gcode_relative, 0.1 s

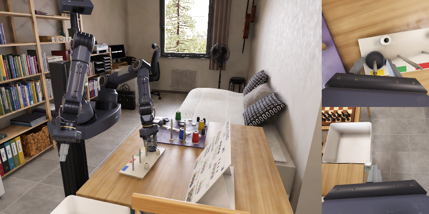R 227 -543 955, 6 -53 -85, -99 -10 0, 0. L 494 -146 848, 16 -6 -99, -34 -94 0, 65. Base. Camera 866 -1249 1465, -26 91 -31, 96 28 0

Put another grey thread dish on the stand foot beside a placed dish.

T1 G91 G1 X0.0 Y0.0 Z0.0 A0.0 B0.0 C0.0 S0.3
T2 G91 G1 X0.2 Y0.2 Z6.0
